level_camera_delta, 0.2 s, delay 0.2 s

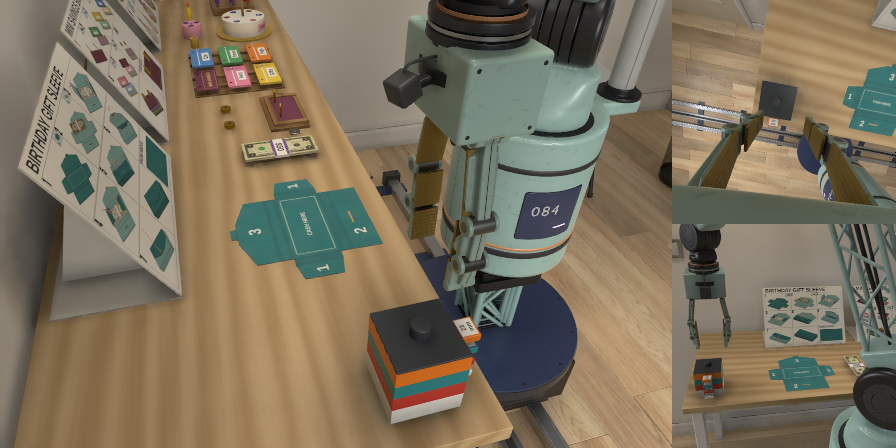R 121 413 481, -1 100 -1, -33 1 95, 80. Camera 1387, 0 62 78, 100 -1 0

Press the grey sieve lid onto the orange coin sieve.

R507484514502500499501
